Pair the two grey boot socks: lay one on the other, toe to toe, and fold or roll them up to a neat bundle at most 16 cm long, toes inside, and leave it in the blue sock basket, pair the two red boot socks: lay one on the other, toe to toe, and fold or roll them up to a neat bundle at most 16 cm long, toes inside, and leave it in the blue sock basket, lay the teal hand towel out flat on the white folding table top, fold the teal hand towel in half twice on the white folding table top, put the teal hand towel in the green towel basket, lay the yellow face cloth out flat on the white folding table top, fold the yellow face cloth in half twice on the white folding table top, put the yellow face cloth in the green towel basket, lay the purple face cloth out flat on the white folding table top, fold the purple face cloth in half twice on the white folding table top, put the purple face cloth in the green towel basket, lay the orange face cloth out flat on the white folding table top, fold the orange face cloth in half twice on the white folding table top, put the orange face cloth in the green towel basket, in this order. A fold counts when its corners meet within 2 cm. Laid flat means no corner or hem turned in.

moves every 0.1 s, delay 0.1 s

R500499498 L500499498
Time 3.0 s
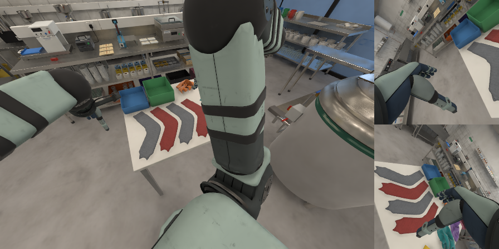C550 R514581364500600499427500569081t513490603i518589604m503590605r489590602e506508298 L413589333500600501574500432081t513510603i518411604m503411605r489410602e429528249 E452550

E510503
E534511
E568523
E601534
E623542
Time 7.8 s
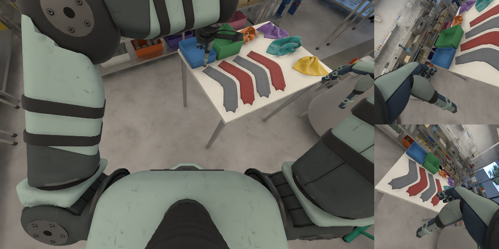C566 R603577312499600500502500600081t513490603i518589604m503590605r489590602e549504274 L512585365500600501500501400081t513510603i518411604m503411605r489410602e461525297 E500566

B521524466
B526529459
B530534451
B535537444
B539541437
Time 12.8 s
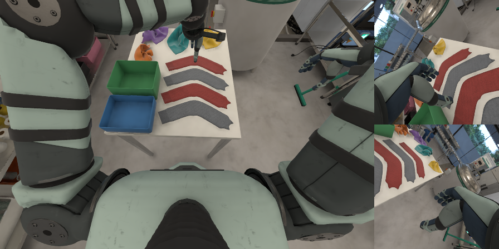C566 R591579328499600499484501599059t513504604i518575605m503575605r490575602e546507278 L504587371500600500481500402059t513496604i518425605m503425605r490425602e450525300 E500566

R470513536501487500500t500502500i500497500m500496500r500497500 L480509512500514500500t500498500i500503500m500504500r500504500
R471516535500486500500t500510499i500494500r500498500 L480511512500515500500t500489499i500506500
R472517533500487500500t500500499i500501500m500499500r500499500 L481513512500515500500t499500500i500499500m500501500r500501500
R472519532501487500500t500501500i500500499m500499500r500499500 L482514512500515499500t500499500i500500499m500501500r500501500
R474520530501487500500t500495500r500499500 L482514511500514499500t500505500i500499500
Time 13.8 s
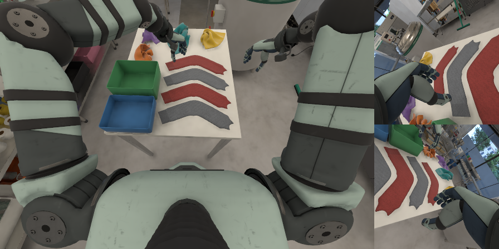C566 R563599364500600499440501580050t513508604i518571606m503571605r490571602e548523298 L485602384500600500434500425050t513492605i518429606m503429605r490429602e432537308 E500566

R479526522500487500500 L487521510500514499500
R480527520500487500500 L487521510500514499500
R482527519501489500500 L488522510500511500500
R483529517501492500500 L489525509500508500500
R484533516 L490531508500505500500
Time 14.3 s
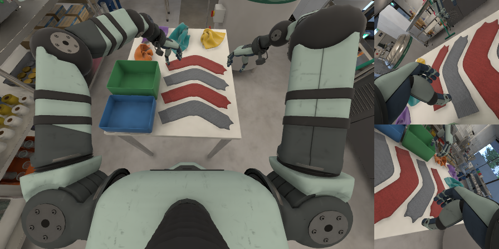C566 R553613376500600500423500564050t513508604i518571606m503571605r490571602e553538308 L478613390500600500418500443050t513492605i518429606m503429605r490429602e432548312 E500566

R485537514 L491536508
R486536512 L492537507
R489533509 L493534506
R493523505 L496524503
R496514501 L498514500
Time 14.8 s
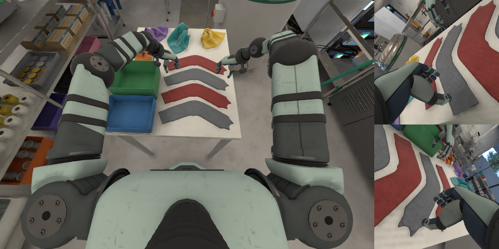C566 R546632384500600500421500562050t513508604i518571606m503571605r490571602e555555313 L473632395500600499415500447050t513492605i518429606m503429605r490429602e436564316 E500566

R498505499 L498505498
hold
R499499498
hold
hold
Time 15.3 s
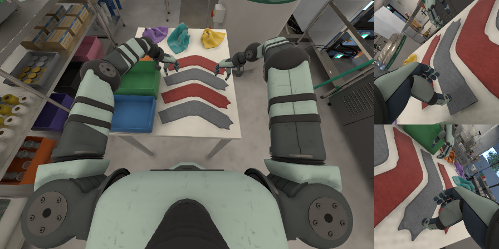C566 R545636385500600500421500562050t513508604i518571606m503571605r490571602e555558314 L473636396500600500415500447050t513492605i518429606m503429605r490429602e437567316 E500566

hold
R500498497 L500499497
R500498496 L500498496
hold
hold
hold
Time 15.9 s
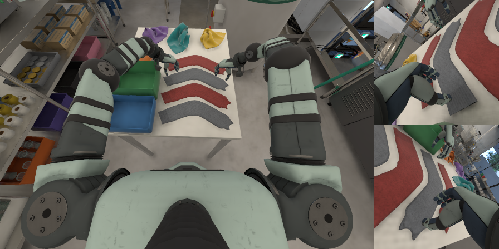C566 R545635385500600500421500562050t513508604i518571606m503571605r490571602e555558314 L473635396500600500415500447050t513492605i518429606m503429605r490429602e436567316 E500566

R499499498 E500495
E500480
E500463
E500457
E500468
hold
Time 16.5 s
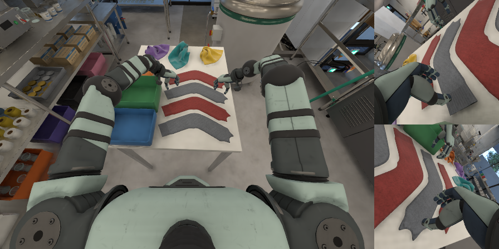C559 R545637383500600500421500562050t513508604i518571606m503571605r490571602e554559312 L473637394500600500415500447050t513492605i518429606m503429605r490429602e436568315 E500559

hold
hold
hold
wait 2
R499502498500499500500 L500502497
R499505497 L500505497500501500500
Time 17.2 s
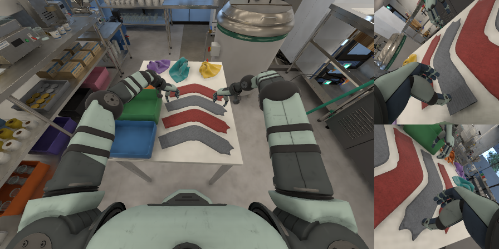C556 R544638382500600500421500562050t513508604i518571606m503571605r490571602e554560311 L473638393500600500415500447050t513492605i518429606m503429605r490429602e436569314 E500556

R499510497500499500500 L500510496500502500500
R499514497500498500500 L500514496501502500500
R499516497500498500500 L500515495501502500500
R499514496500498500500 L500514495500502499500
R499512496 L499511496500502499500
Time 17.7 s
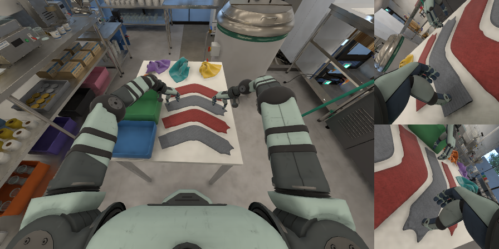C556 R544644382500600500419500559050t513508604i518571606m503571605r490571602e556565312 L473644392500600500414500450050t513492605i518429606m503429605r490429602e437573314 E500556

R499507497 L500507497
R499503498 L500503497
R499500498
hold
hold
R499500498
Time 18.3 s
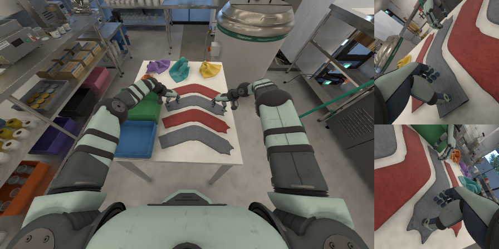C556 R544647381500600500419500559050t513508604i518571606m503571605r490571602e556567312 L473647392501600500413501451050t513492605i518429606m503429605r490429602e437576314 E500556

R499501498 L500501497
R499502497 L500502497
R500502497 L500502497
R500502498500499500500 L499502498
R500502498 L499502498
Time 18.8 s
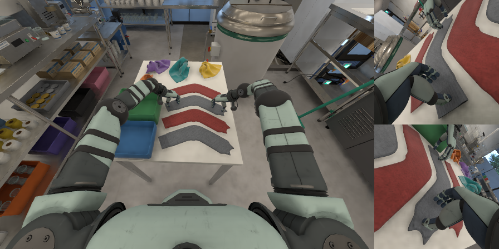C556 R544648381500600500419500559050t513508604i518571606m503571605r490571602e556568312 L473648392501600500413501451050t513492605i518429606m503429605r490429602e437577314 E500556

R500502498 L500502497
R499502498 L500501497
R499502498 L499502497
R499502498 L499502498
R499501498 L500502497
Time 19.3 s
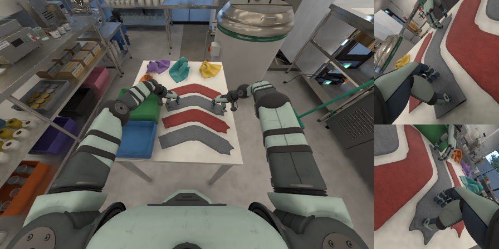C556 R544650381500600500419500558050t513508604i518571606m503571605r490571602e557570312 L473650392501600500413501451050t513492605i518429606m503429605r490429602e438579314 E500556

R499502497 L500502497
hold
hold
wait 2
R500501498 L500501497
R500502498
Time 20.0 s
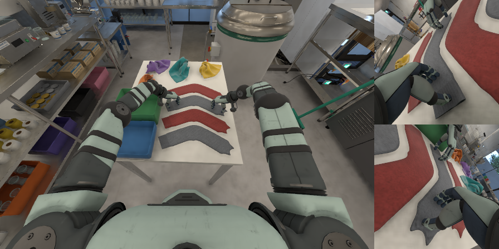C556 R544651381500600500419500558050t513508604i518571606m503571605r490571602e557571313 L473651392501600500413501451050t513492605i518429606m504429605r490429602e438580314 E500556

R499502498 L499501497
R499502498 L499502497i500500499
hold
R500502498
hold
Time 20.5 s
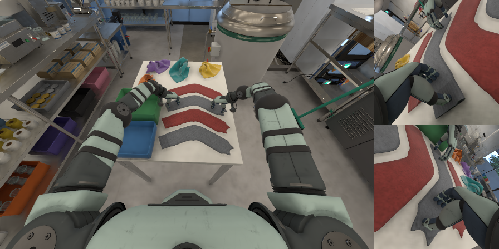C556 R544652382500600500419500558050t513508604i518570606m503571605r490571602e557572313 L473651392501600501413501451050t513492604i518430605m504429605r490429602e439580314 E500556

L500503497
Li500500501
R500503498
Ri500501499 Lt500499500
R500502498
Lm499500501
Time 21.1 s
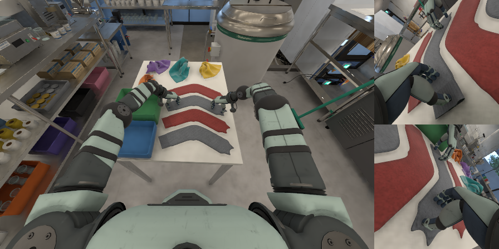C556 R544652382500600500418500558050t513508604i518570605m503570605r490571602e557572313 L473651393501600501413501451050t513492604i518429606m504429605r490429602e439581314 E500556

Ri500501500m500501501
hold
Ri500501501
Rt500502500i500498500m500499500r500498500 Lt500498500i500501500m500502500r500502500
Rt500506500i500494500m500495500r500495500 Lt500495500i500504500m500505500r500505500
L499502497
R500503498t500505500i500495500m500495500r500495500 Lt500495500i500504500m500505500r500505500
Rt500504500i500495500m500495500r500495500 L499503497t500495500i500505500m500505500r500505500
Rt500504500r500495500 Li500505500m500505500r500505500
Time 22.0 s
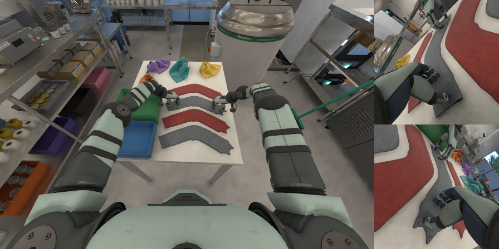C556 R544652382500600500418500558041t513513604i518566605m504566605r490566602e557572313 L473651392501600501413501451043t512489604i517433606m503433605r490434602e439580314 E500556

R501502497t500504500i500496500m500496500r500495500 Lt500496500i500505500m500505500r500505500
Rt500504500i500496500m500496500r500495500 L500502497t500496500i500506500m500505500r500505500
Rt500504500i500496500m500496500r500495500 Lt500496500i500506500m500505500r500505500
R500503497t500504500i500496500m500496500r500495500 Lt500495500i500506500m500505500r500505500
Rt500504500i500496500m500496500r500495500 L499503497t500495500i500506500m500505500r500505500
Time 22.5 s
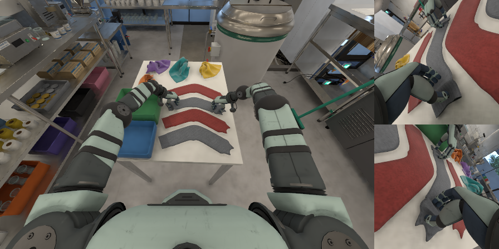C556 R544652382500600500418500558031t513517604i517561605m504561605r490559602e557572313 L473651392501600501413501451032t512485604i517440606m503440605r490442602e439580314 E500556

Rt500504500m500496500r500495500 Lt500495500i500507500m500505500r500505500
R501502498t500504500i500496500m500496500r500495500 Lt500495500i500507500m500505500r500505500
Rt500505500m500496500r500495500 Lt500495500i500507500m500505500r500505500
R501503498t500505500i500496500m500496500r500495500 Lt501495500i500508499m500505500r500505500
Rt500505500i500496500m500496500r500494500 L499503497t501495500i500508499m500506500r500505500
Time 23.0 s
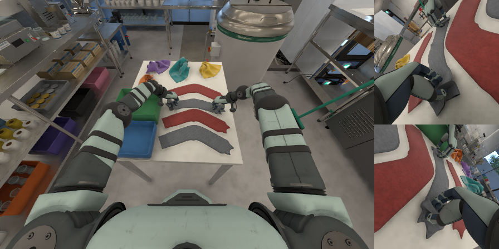C556 R544652382500600500418500558022t513522605i517556605m504557605r490551602e557572313 L473651393501600501413501451019t512478605i517447606m503447605r490449602e439581314 E500556

Rt500505500i500496500m500496500r500494500 Lt500495500i500508499m500506500r500505500
Rt500505500i500496500m500495500r500494500 L499502497t500495500i500507500m500506500r500505500
Rt500505500i500495500r500494499 Lt500494500i500507499m500506500r500505500
Rt500505500i500495500m500495500r500494499 L499503497t500494500i500507498m500506500r500506500
Rt500505500i500495500m500495500r500495500 Lt500494500i500507498m500506500r500505500
